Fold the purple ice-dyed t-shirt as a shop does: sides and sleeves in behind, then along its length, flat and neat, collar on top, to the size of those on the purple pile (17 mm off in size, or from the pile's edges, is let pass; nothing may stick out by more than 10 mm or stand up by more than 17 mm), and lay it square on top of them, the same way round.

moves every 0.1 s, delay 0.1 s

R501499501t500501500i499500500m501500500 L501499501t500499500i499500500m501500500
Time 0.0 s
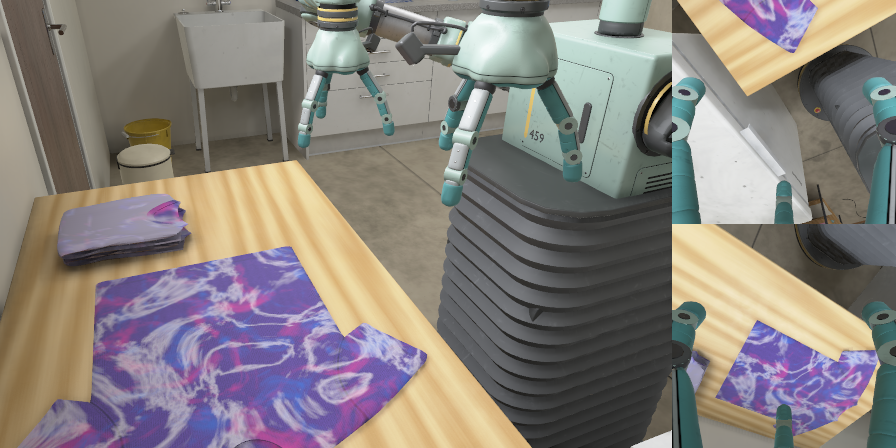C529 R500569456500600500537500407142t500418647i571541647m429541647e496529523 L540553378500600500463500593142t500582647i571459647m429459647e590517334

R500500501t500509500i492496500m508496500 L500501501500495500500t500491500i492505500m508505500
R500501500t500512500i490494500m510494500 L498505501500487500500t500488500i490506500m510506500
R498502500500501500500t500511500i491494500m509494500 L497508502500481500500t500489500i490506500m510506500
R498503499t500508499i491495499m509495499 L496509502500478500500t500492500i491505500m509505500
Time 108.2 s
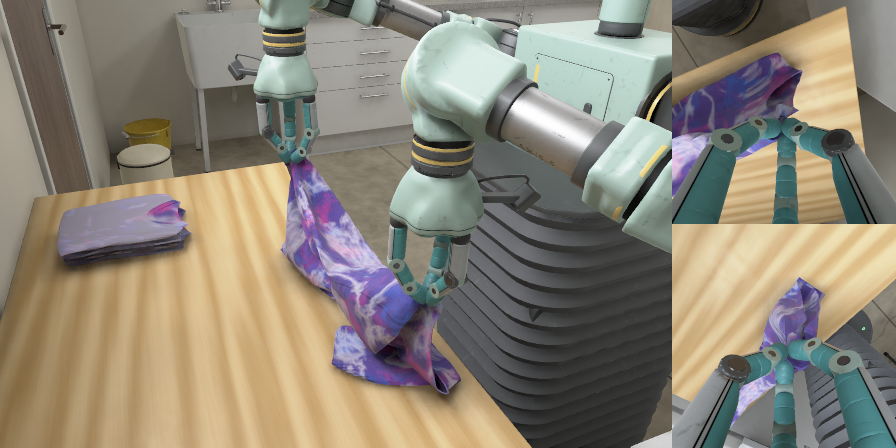C529 R482573442499600500585501552003t500496648i511507647m490506647e498521511 L526587371500600500552500415000t500506648i508493647m493499646e580547330

R521482514 L520490514500498500500
R519485512 L518492513
R514489510 L514495511
R511493507 L511497508
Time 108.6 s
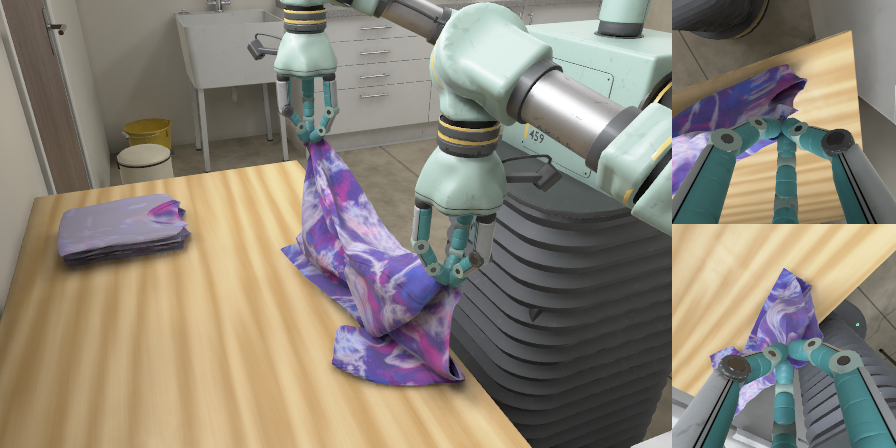C529 R489567447499600500585501552003t500496648i511507647m490506647e500517516 L533584376500600500554500416000t500506648i508493647m493499646e581546329

hold
R503498502
hold
L501498501
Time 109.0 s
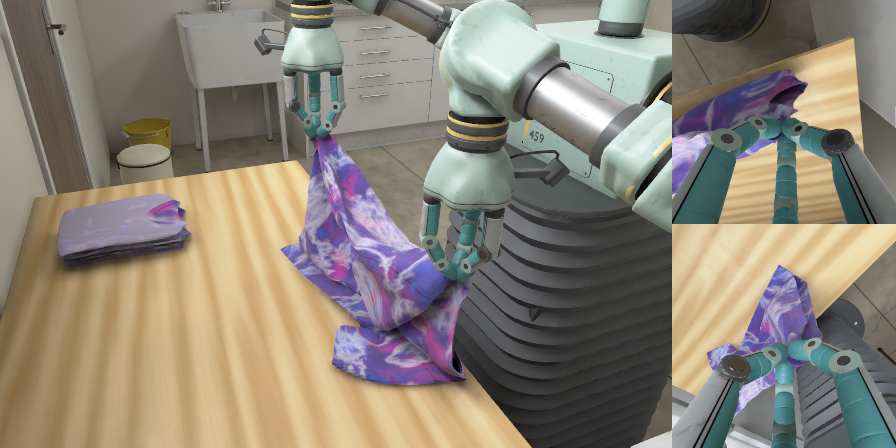C529 R491566448500600500585500552003t500496648i511507647m490506647e501516518 L535584377500600500554500416000t500506648i508493647m493499646e581546329

hold
hold
hold
L501499501
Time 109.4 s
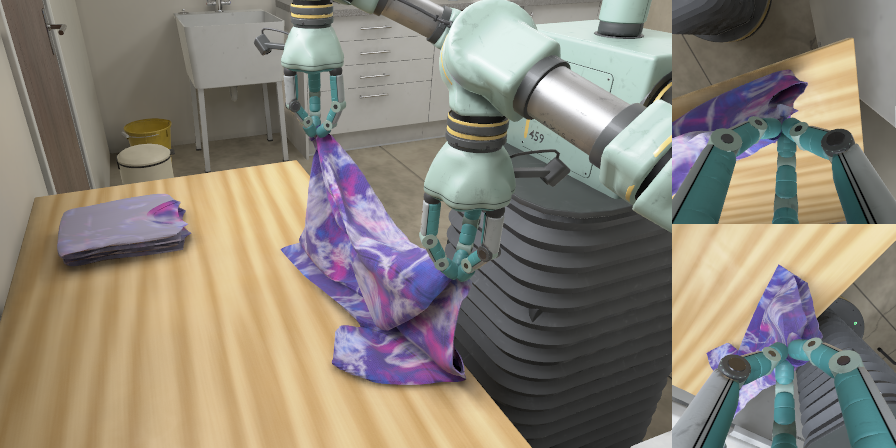C529 R491566448500600500585500552003t500496648i511507647m490506647e501516518 L535584377500600500554500416000t500506648i508493647m493499646e581546329

hold
hold
hold
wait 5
R497499498500499499500 L498499499
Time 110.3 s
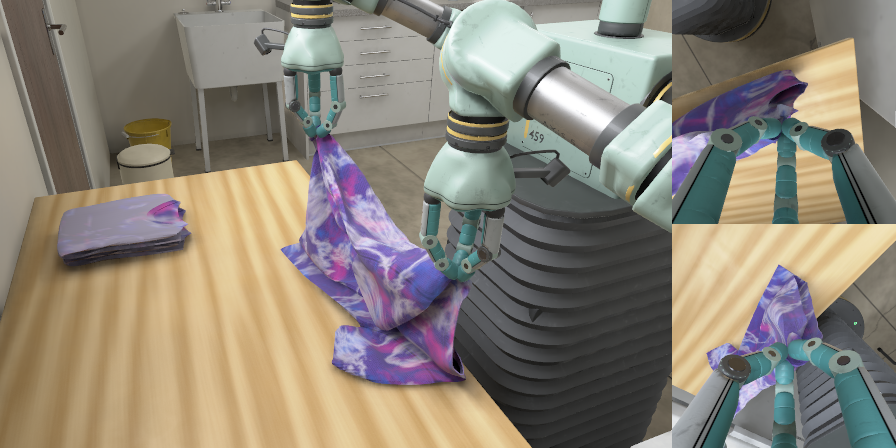C529 R491566448500600500585500552003t500496648i511507647m490506647e501516518 L535584377500600500554500416000t500506648i508493647m493499646e581546329

R491500495500498499500 L495500497
R484504490 L490502494
R479508486 L487505492
R475513483499500502500 L484507491
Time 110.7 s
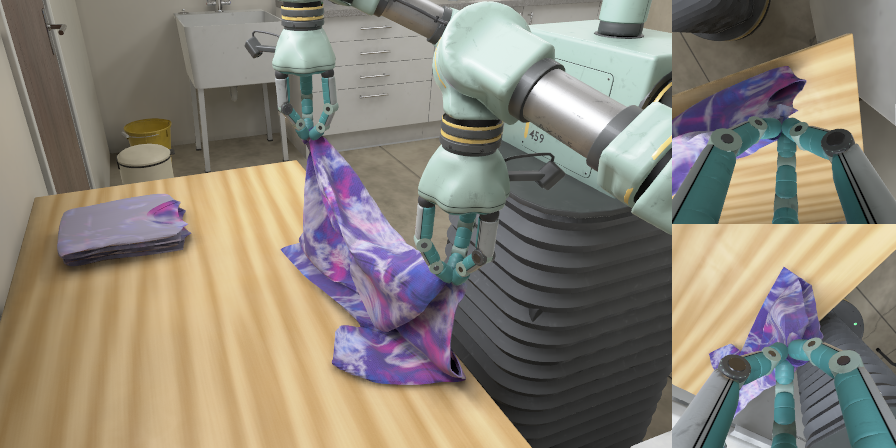C529 R487567446501600500585499553003t500496648i511507647m490506647e501516515 L533585376500600500554500416000t500506648i508493647m493499646e581546329

R472517482498500504500 L483509489
R470523481497500505500 L481510489
R469527480497500505500 L481512488
R468531479497500505500 L481514489
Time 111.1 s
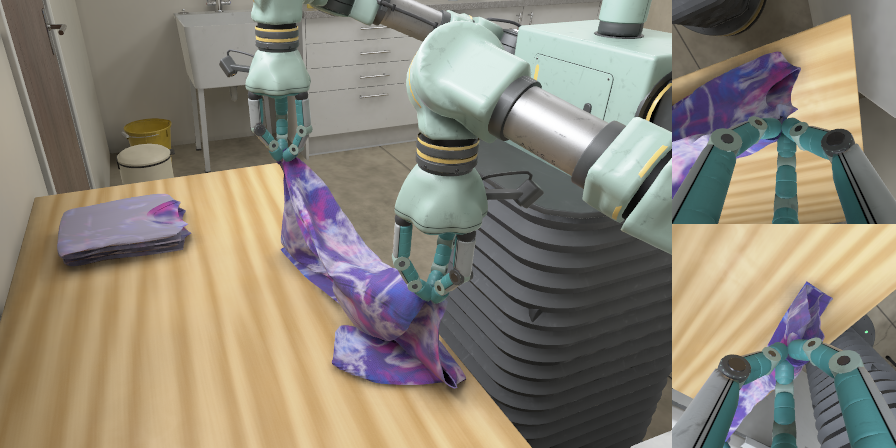C529 R477574439497600498585503553003t500496648i511507647m490506647e499520509 L526588372500600500554500416000t500506648i508493647m493499646e580547330

R467534479497500506500 L481516488499500501500
R468537480496500506500 L481517488
R468539480496500506500 L481518488
R469540480496500505500 L481518489
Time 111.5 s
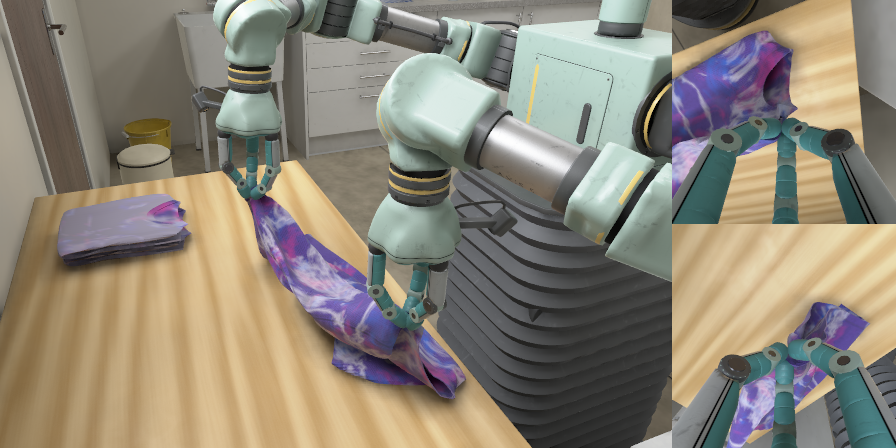C529 R465587431491599494584511553003t500496648i511507647m490506647e496529501 L519594367500600500554500416000t500506648i508493647m493499646e578550331

R470540480497500505500 L481518489
R472541481497500505500 L482518489
R473541483497500506500 L484518490
R476540485496500506500 L485518491
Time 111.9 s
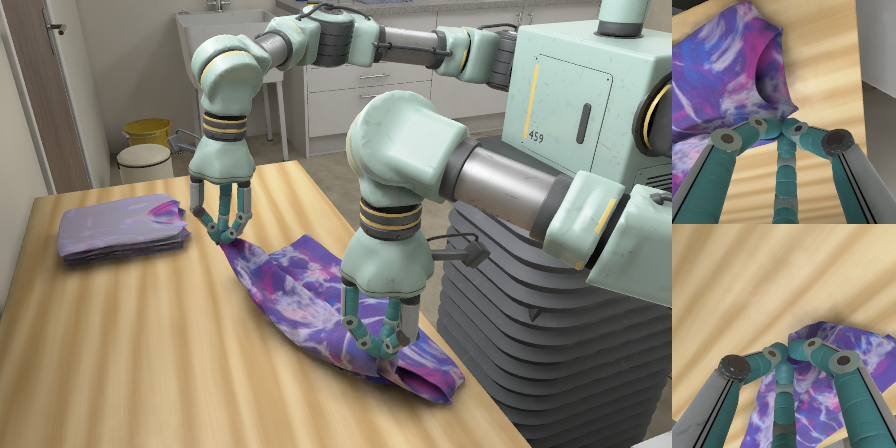C529 R454602423486599491583517553003t500496648i511507647m490506647e495540493 L512601363500600500554500416000t500506648i508493647m493499646e575553332

R478537486496500506500 L486517492
R482533488496500506500 L488515493
R486528490497500505500 L490513495
R490521493 L492509496
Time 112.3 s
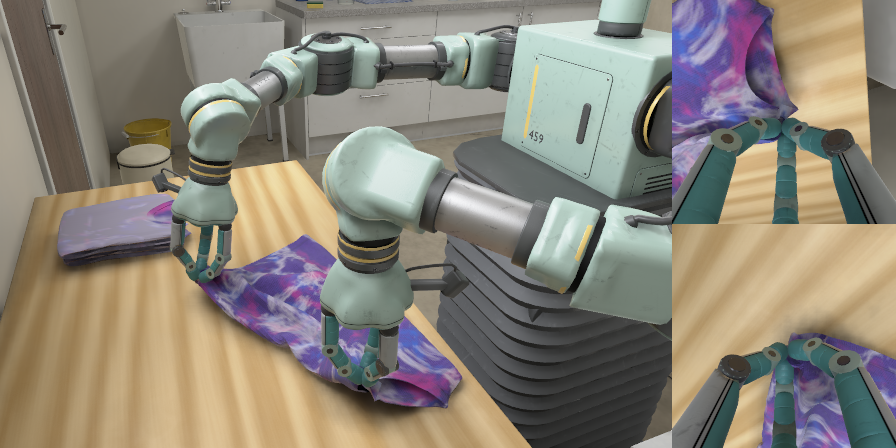C529 R446615418479597487582525552003t500496648i510507647m490506647e495550487 L507608359500600500554500416000t500506648i508493647m493499646e573557334

R493515496499500502500 L494507497
R495509498
R497505499 L498501500
R499502500 L500499501
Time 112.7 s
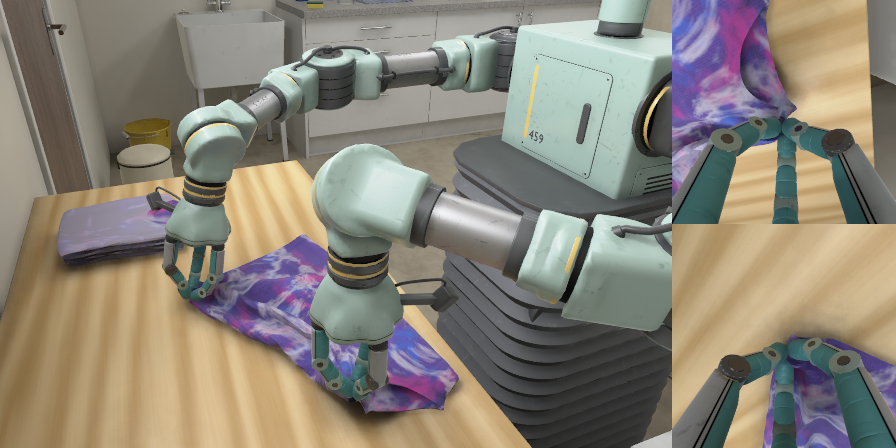C529 R443621416477596486581527552003t500496648i510507647m490506647e496555483 L505611358500600500554500416000t500506648i508493647m493499646e572558335

L500499501
hold
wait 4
R502498503 L501498502
hold
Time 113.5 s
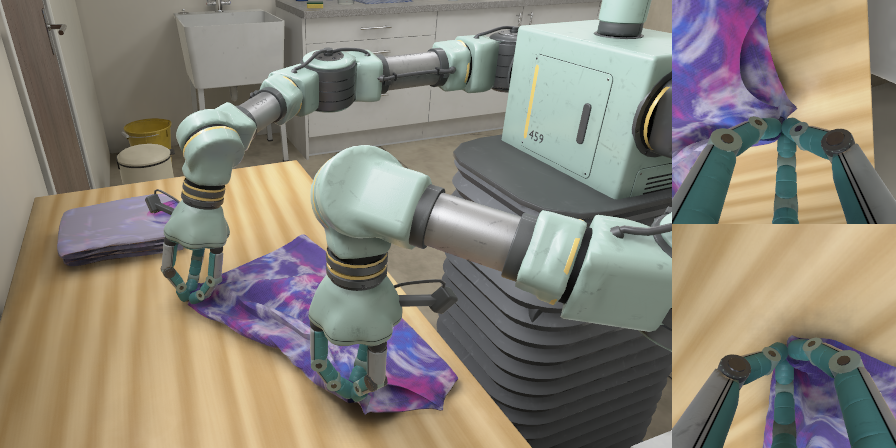C529 R443621415477596486581527552003t500496648i510507647m490506647e497556482 L505611358500600499554500416000t500506648i508493647m493499646e571559335

hold
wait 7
R501499501
R501500501
R501502501
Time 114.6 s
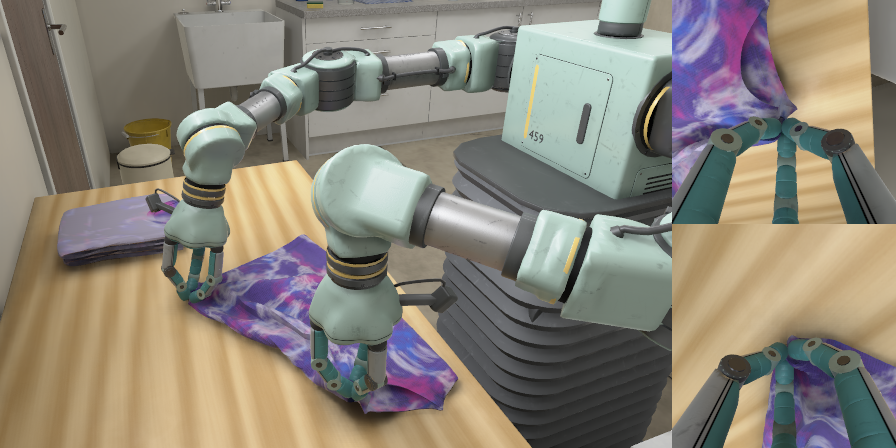C529 R443621416477596486581527552003t500496648i510507647m490506647e497556482 L505611358500600499554500416000t500506648i508493647m493499646e571559335

R501502501
R501502501
R501501501
R501501502
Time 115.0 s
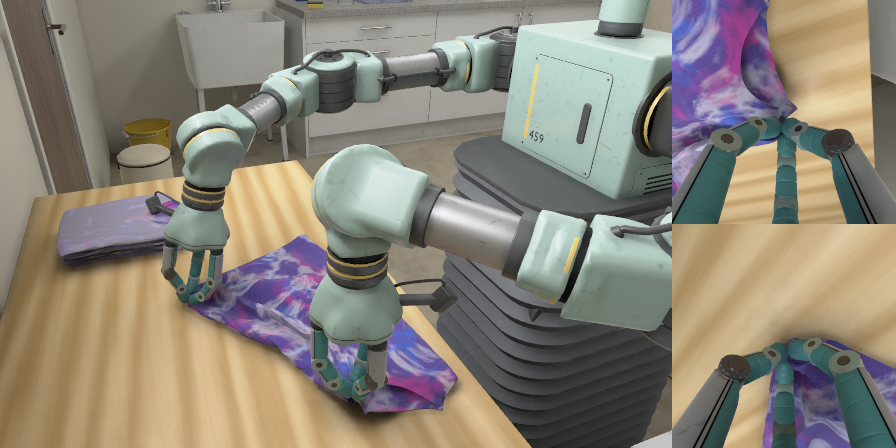C529 R442622415477596486581527552003t500496648i510507647m490506647e497557482 L505611358500600499554500416000t500506648i508493647m493499646e571559335

R501501502
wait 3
Rt500525484i472483479
R500501502t500515489i480488485m520488485
R499500502t500492497i500499496m500499496
R498500503t500474499i515508499m484508499
R498499503t500477499i518511500m480512500
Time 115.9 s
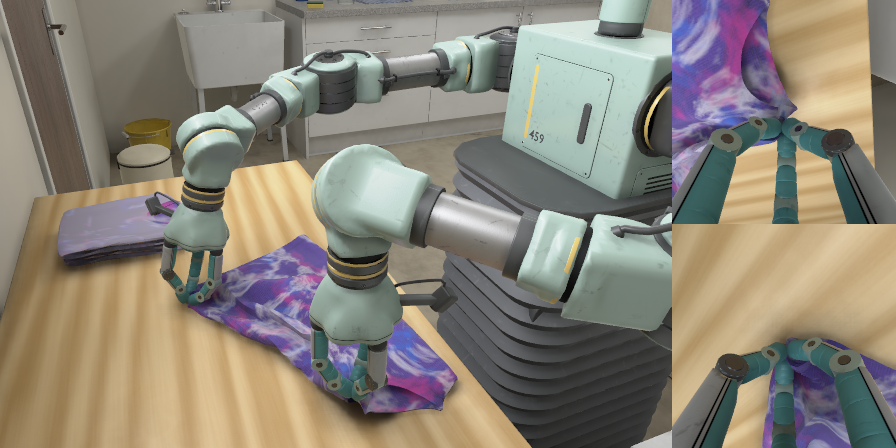C529 R442623416477596486581527552004t500494647i511506646m491505646e497557481 L505611358500600499554500416000t500506648i508493647m493499646e571559335

R499498503t500479501i519512502m480513502
R499499503t500491500i515509501m486509501
R499500503t500496500i511507501m490507501
R499500503
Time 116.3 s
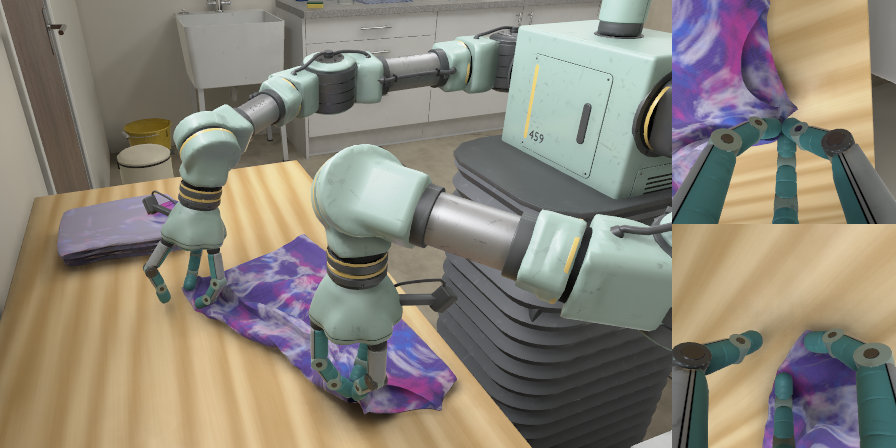C529 R441622416477596485581527552047t500468647i527515645m473515646e497557481 L505611358500600499554500416000t500506648i508493647m493499646e571559335

R499500504m494504501
R499501504i505503502
R498501504m496502502
R498500504m497501502
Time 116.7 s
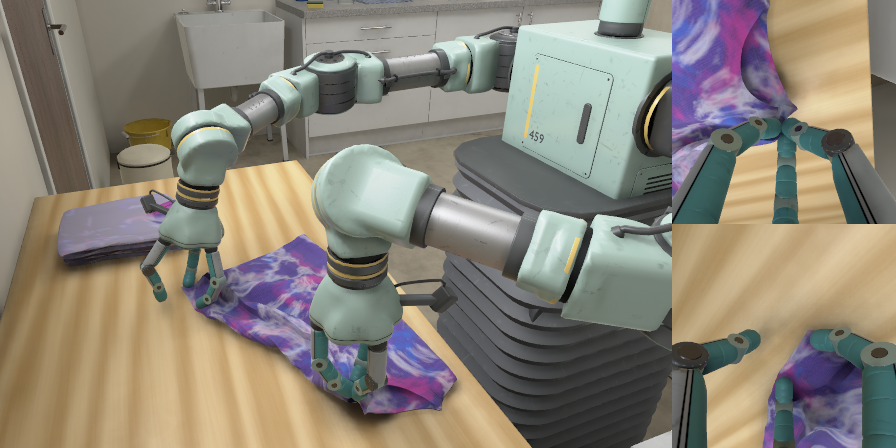C529 R440622417477596485581527552053t500467646i530518645m469518646e497557481 L505611358500600499554500416000t500506648i508493647m493499646e571559335

Ri504501502m499501502
R498501504m500500501
R498501504i502500502m501500501
R498501504m502499501
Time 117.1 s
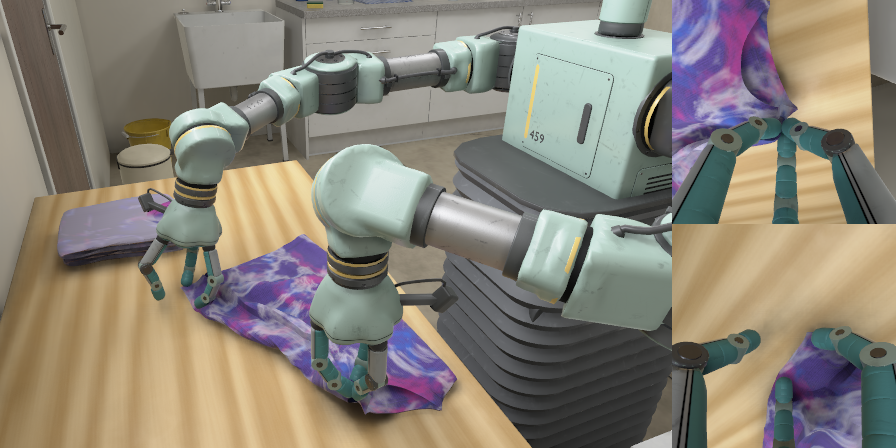C529 R439622417477596485581527552055t500467646i531519647m468518647e497557481 L505611358500600499554500416000t500506648i508493647m493499646e571559335

R499500504i501499501
R498500504i500499501m502499500
Rm502499500
Rm503499499
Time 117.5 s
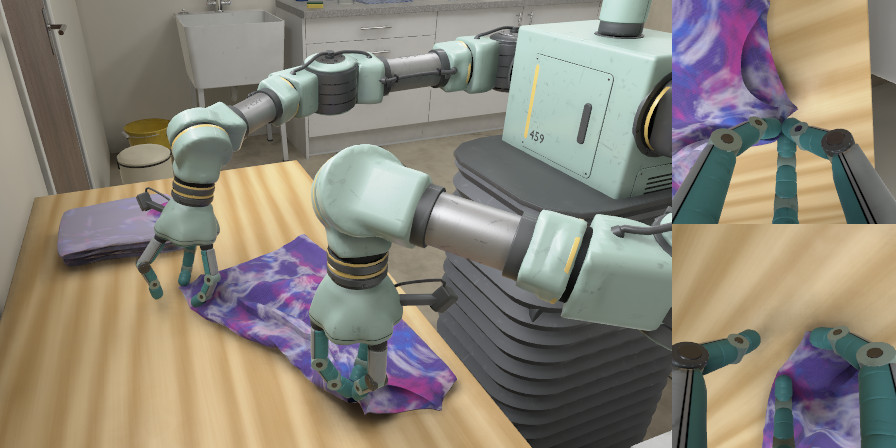C529 R438622418477596485581527552052t500467646i531517647m470517648e497557480 L505611358500600499554500416000t500506648i508493647m493499646e571559335

Ri499500500
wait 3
Ri499500499
hold
R502498502t500498500i501501499m499501500
R502493502m498502500
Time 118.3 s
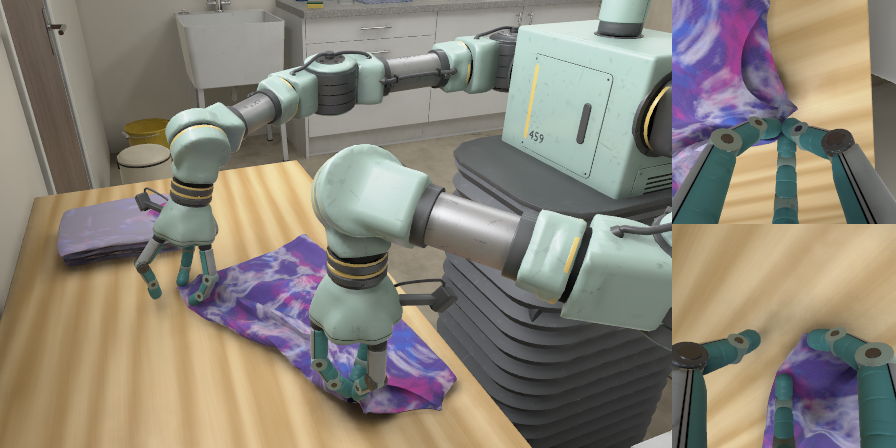C529 R438622418477596486581527552049t500467646i528516646m472516647e497557480 L505611358500600499554500416000t500506648i508493647m493499646e571559335

R503487502i502502500
R505484505499507499500i501501500
R506485508499514497500m499500500
R507488511499521496500
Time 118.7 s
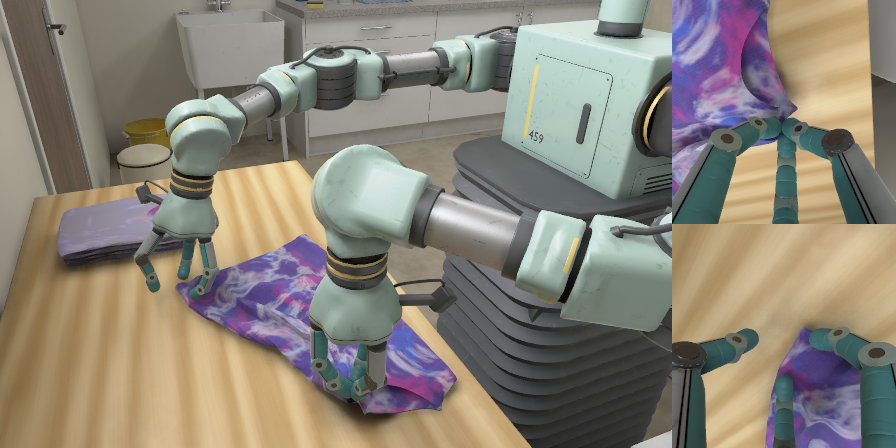C529 R438618419477596486584527548053t500465646i530517646m470518647e497555481 L505611358500600499554500416000t500506648i508493647m493499646e571559335

R507489512499522496500
R507490512499523496500
R506491513499523496500
R506493512499523495500
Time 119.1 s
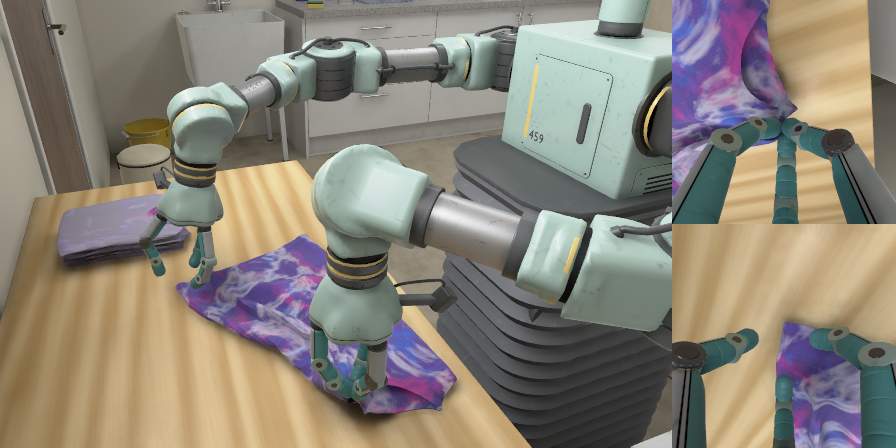C529 R440615422479597491594523524053t500465646i530517646m470517647e496552484 L505611358500600499554500416000t500506648i508493647m493499646e571559335

R506494512499523495500
R507496512499523495500
R507498512499523496500
R506499512499523496500
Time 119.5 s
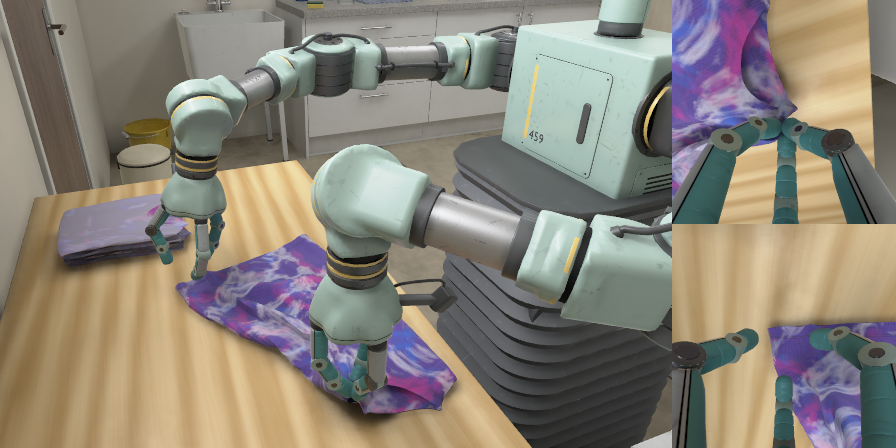C529 R442613426483598495598517496053t500465646i530517646m470517647e496551485 L505611358500600499554500416000t500506648i508493647m493499646e571559335

R506499512499523496500
R506499512499523496500
R507499512499523495500
R506500512499523495500
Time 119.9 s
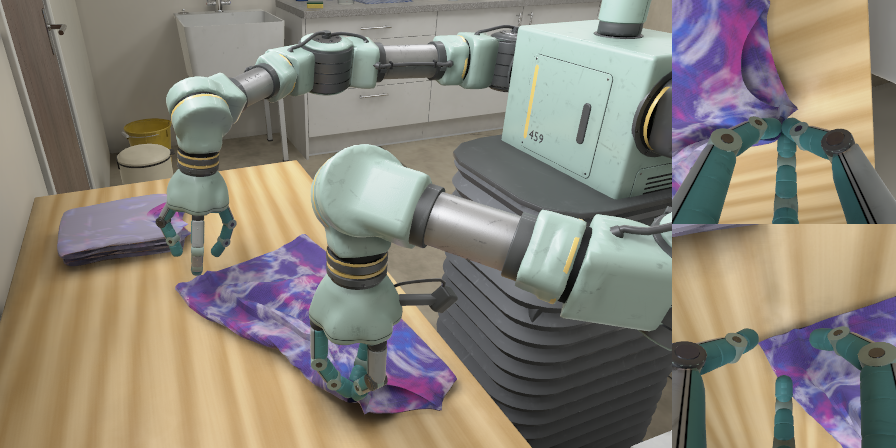C529 R444614430486599498594512468053t500465646i530517646m470517647e495550487 L505611358500600499554500416000t500506648i508493647m493499646e571559335

R506500512499523495500
R506500512499523496500
R506500512499523496500
R507500512499523496500
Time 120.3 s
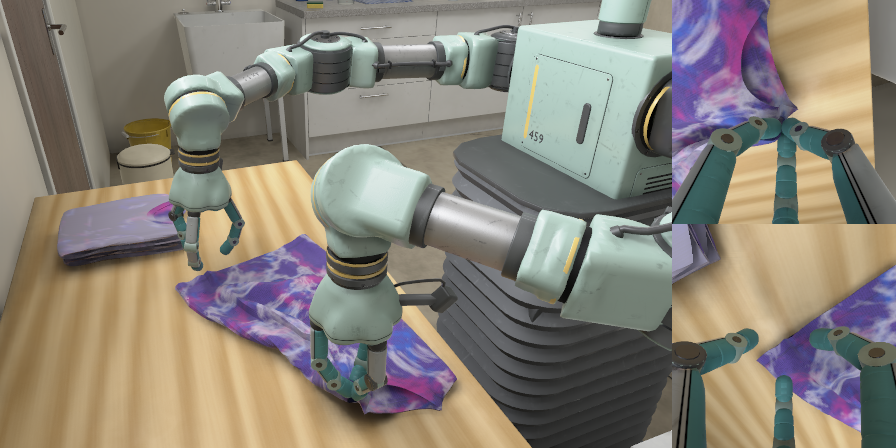C529 R445614434492600500582507443053t500465646i530517646m470517647e495550489 L505611358500600499554500416000t500506648i508493647m493499646e571559335

R507501512499523495500
R506500512499523495500
R506501512499522496500
R504500509499516497500
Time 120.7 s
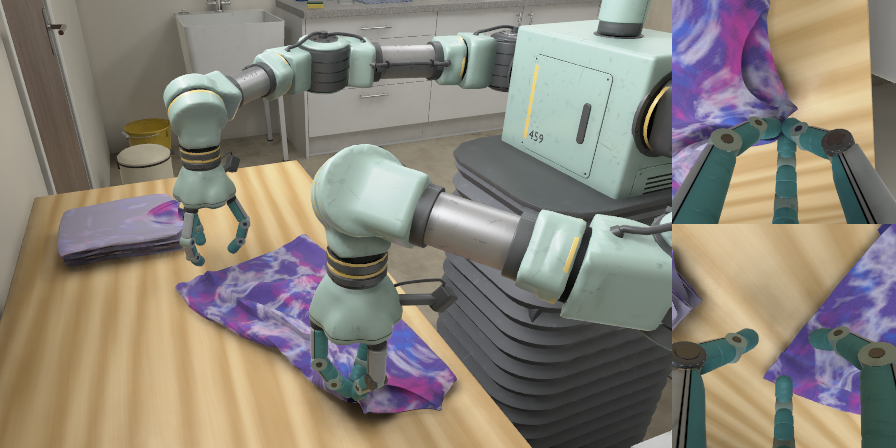C529 R447615438498600501563502422053t500465646i530517646m470517647e494551492 L505611358500600499554500416000t500506648i508493647m493499646e571559335

R504500506
R502499503500503499500
hold
hold
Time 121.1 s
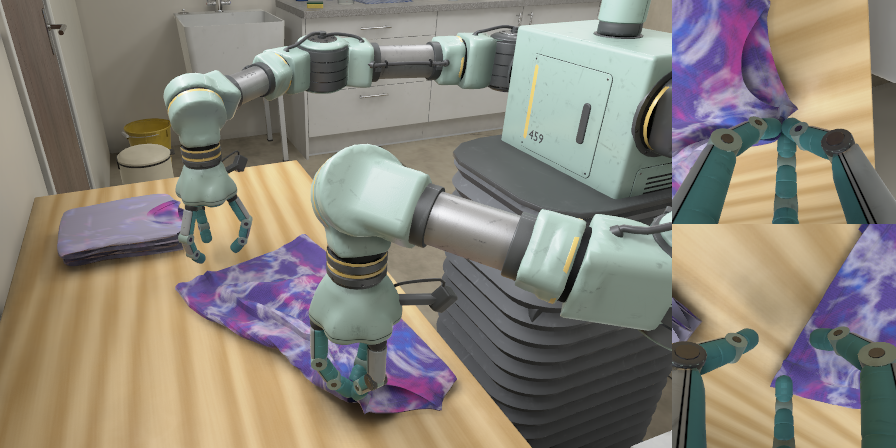C529 R448615439500600500553500416053t500465646i530517646m470517647e494552494 L505611358500600499554500416000t500506648i508493647m493499646e571559335

hold
R503503498
R504508495
R506512493
R505513494
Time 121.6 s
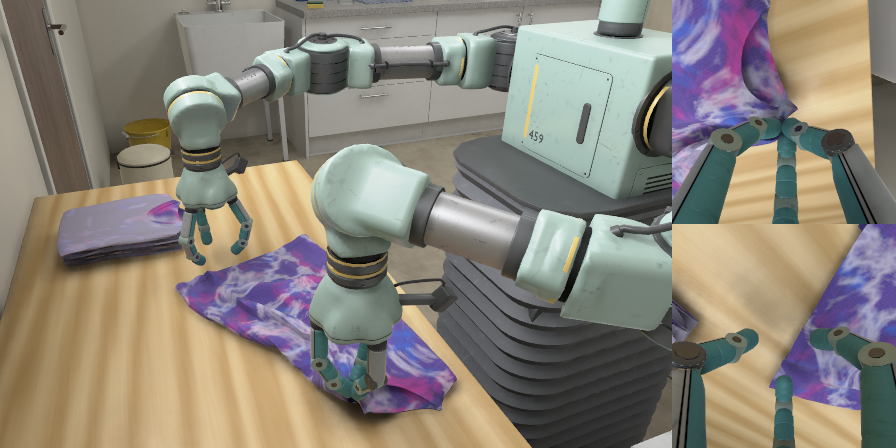C529 R448616439500600500554500416053t500465646i530517646m470517647e494552493 L505611358500600499554500416000t500506648i508493647m493499646e571559335

R504511496
R502508499
hold
hold
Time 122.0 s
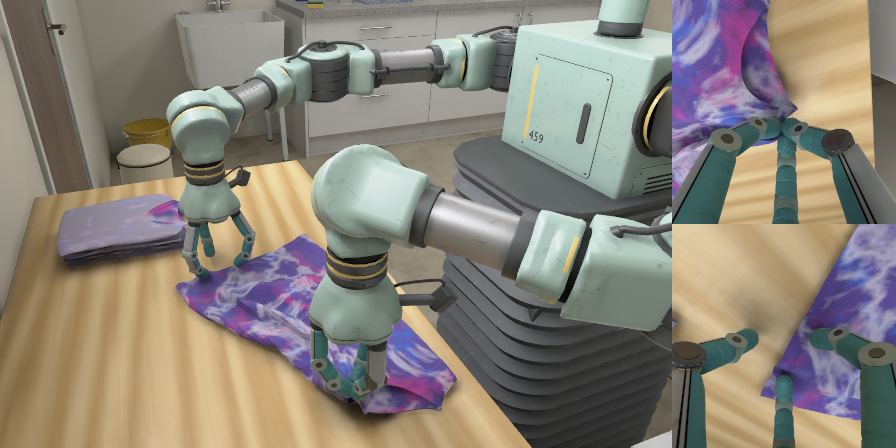C529 R449621436500600500554500416053t500465646i530517646m470517647e494555491 L505611358500600499554500416000t500506648i508493647m493499646e571559335

hold
R502499501
R502500501
R502501501
R502502501
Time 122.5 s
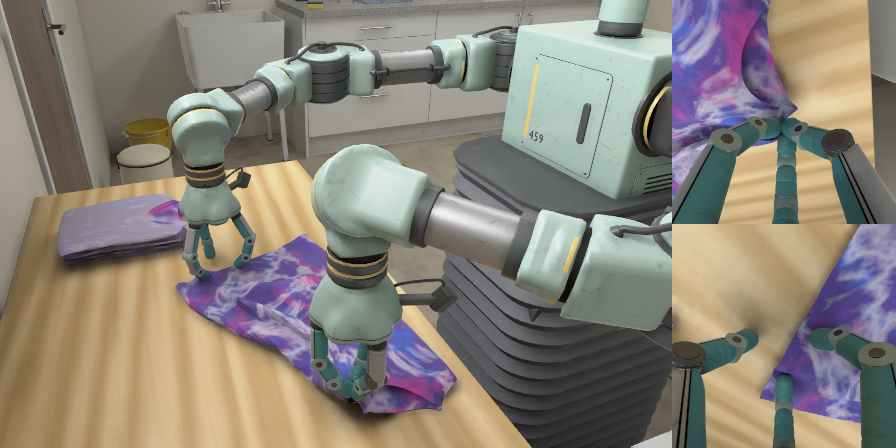C529 R449621436500600500554500416053t500465646i530517646m470517647e494555491 L505611358500600499554500416000t500506648i508493647m493499646e571559335

R501502501
R501502502
R501502502
R502502502
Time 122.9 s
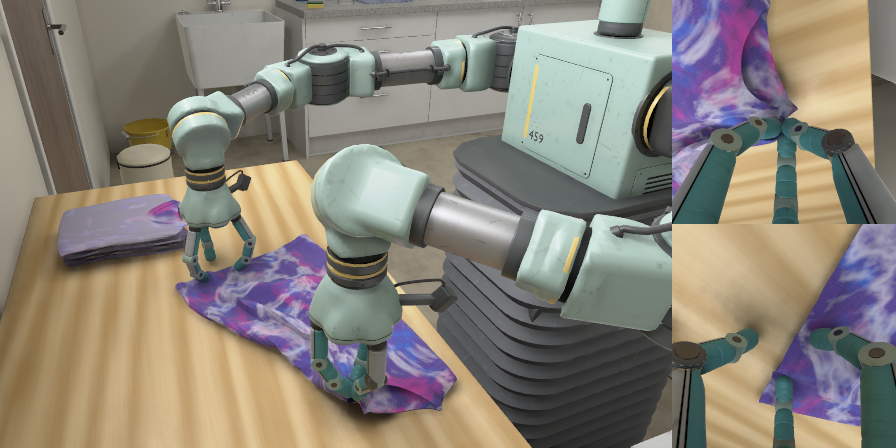C529 R449623436500600500554500416053t500465646i530517646m470517647e494556491 L505611358500600499554500416000t500506648i508493647m493499646e571559335

R502503501
hold
hold
Ri500500501
hold
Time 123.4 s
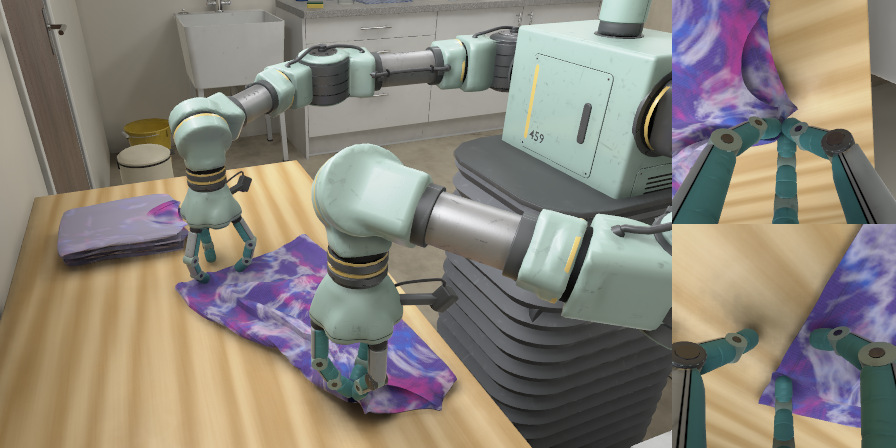C529 R449623436500600500554500416053t500465646i530517646m470517646e494557491 L505611358500600499554500416000t500506648i508493647m493499646e571559335

R501502502m500500501
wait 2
Rt500504500i496498500m504498500
R502502501m505498500
R502502500t500504500i496498500
Rt500504500i496498500m504498500
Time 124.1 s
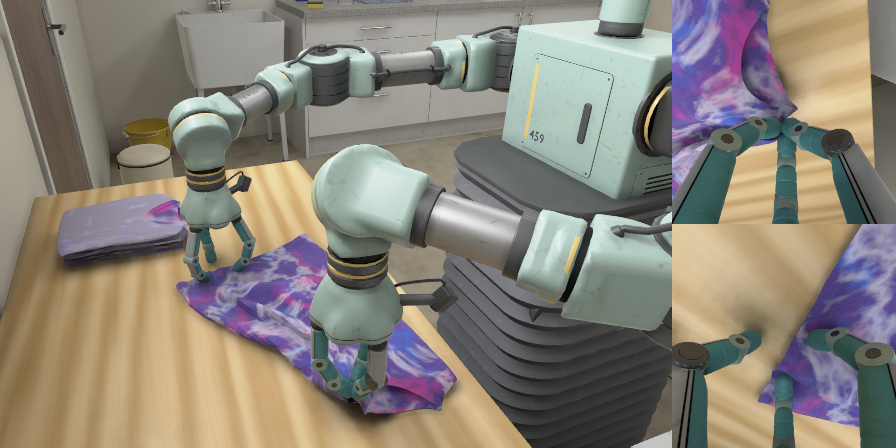C529 R449623436500600500554500416047t500469646i528516646m472516646e494557491 L505611358500600499554500416000t500506648i508493647m493499646e571559335

R502501500t500504500i496498500m504498500
Rt500504500i496498500m504498500
R503501500t500504500i496498500m504498500
Rt500504500i496498500m504498500
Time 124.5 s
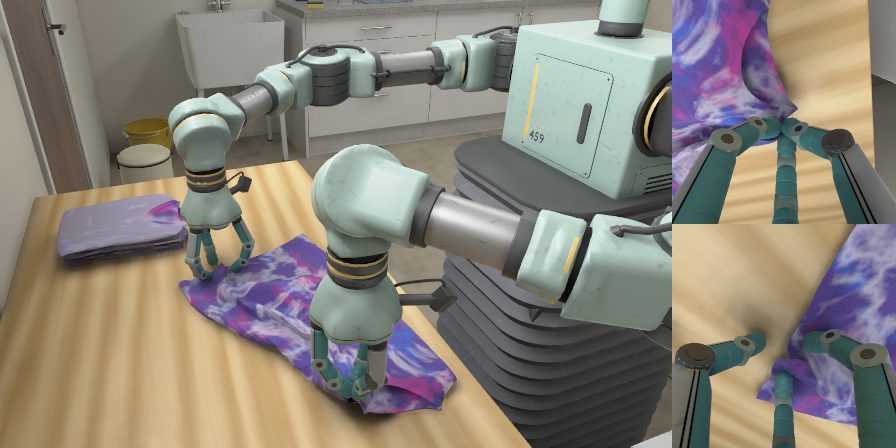C529 R450623436500600500554500416038t500473646i524513646m477513646e494557491 L505611358500600499554500416000t500506648i508493647m493499646e571559335

R503501500t500504500i496498500
R502501500t500504500m503499500
R502501500t500504500i497498500m503499500
R502501500t500504501i497499501m503499501
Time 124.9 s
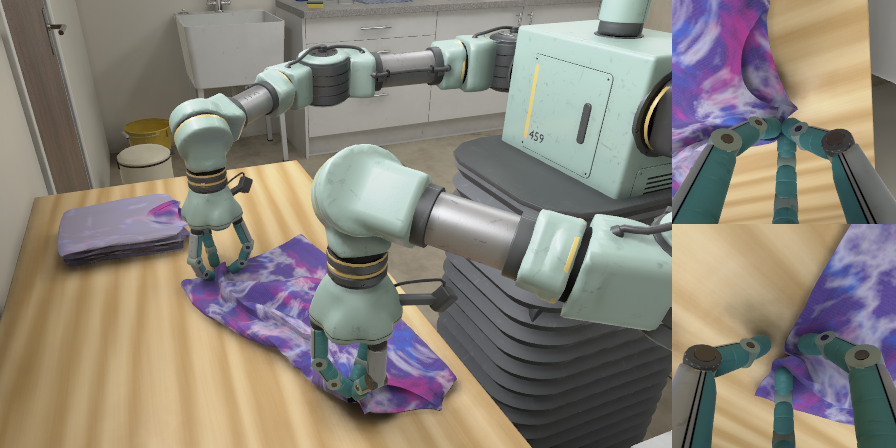C529 R450623435500600500554500416029t500478646i520511646m480511646e494557491 L505611358500600499554500416000t500506648i508493647m493499646e571559335

R502501500t500504500i497499501m503499501
R503501500t500505500i496499501m503499501
R503501499t500506499i496498500m504498500
Rt500505500i495498500m504498500
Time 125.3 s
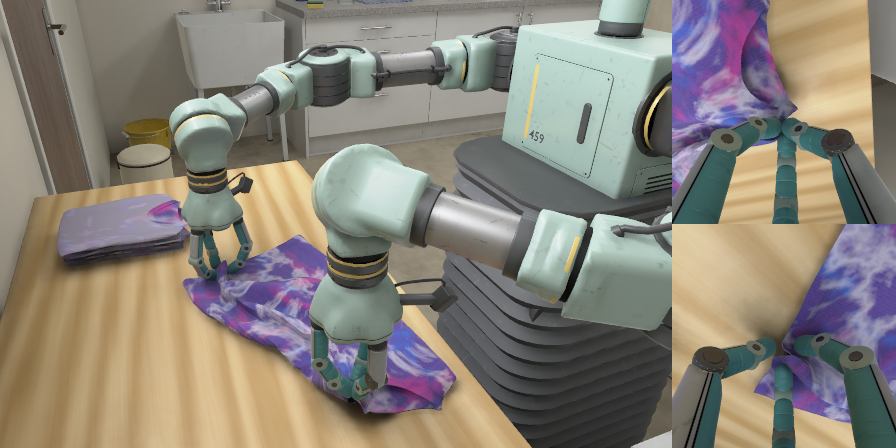C529 R450623435500600500554500416020t500484647i517509647m483509646e494557490 L505611358500600499554500416000t500506648i508493647m493499646e571559335

Rt500505500i496498500m504498500
R502501500t500504500i496498500m504498500
Rt500505500i496498500m504498500
R502502500t500505500i496498500m504498500
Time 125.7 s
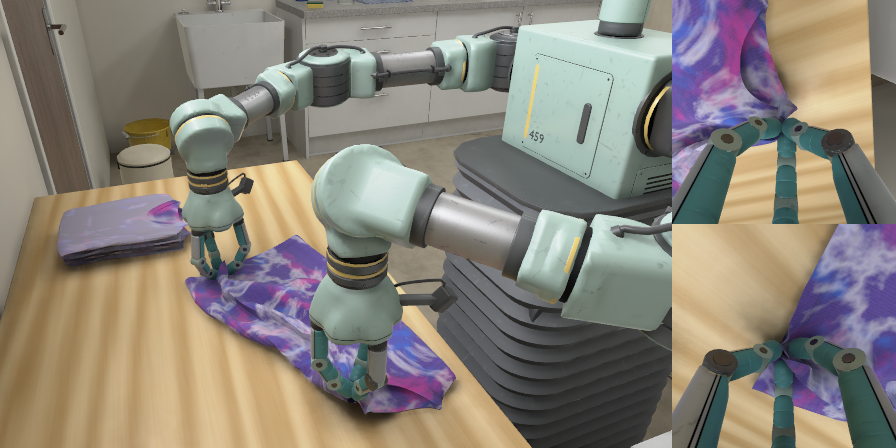C529 R451623434500600500554500416009t500490646i512506646m488506646e494557490 L505611358500600499554500416000t500506648i508493647m493499646e571559335

Rt500505500i496498500m504498500
Rt500505500i496498501
Rt500506499i496498500m504498500
Rt500506497i495498497m505498497
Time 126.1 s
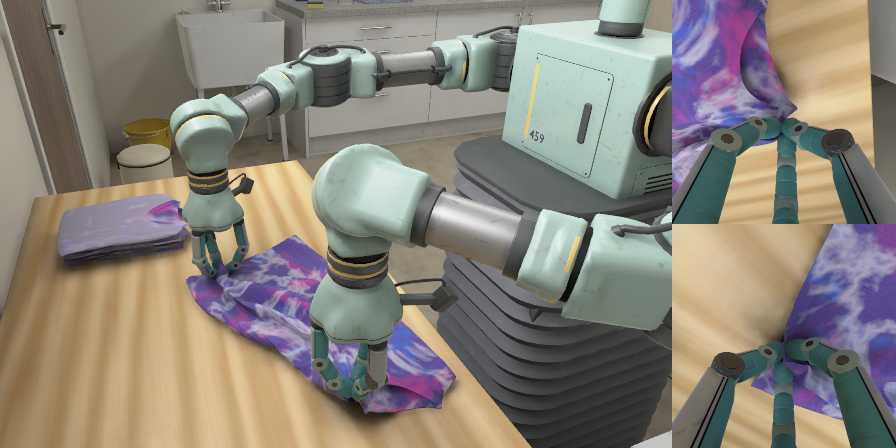C529 R451623434500600500553500415004t500492648i510505647m490505647e495557490 L505611358500600499554500416000t500506648i508493647m493499646e571559335

R501502501t500515492i484491490m516491490
Rt500522486i475486482m525486482
Rt500524484i473484479m528484479
hold
Rt500523485
